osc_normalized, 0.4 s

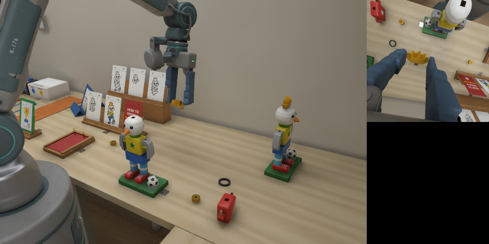R 504 116 1000, -18 -13 -98, -57 82 0, 48. Camera 258 -709 1329, 29 86 -43, 94 -33 -3

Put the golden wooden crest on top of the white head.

[-0.450, -0.081, 0.206, -0.237, 0.404, -0.017, 0.11]
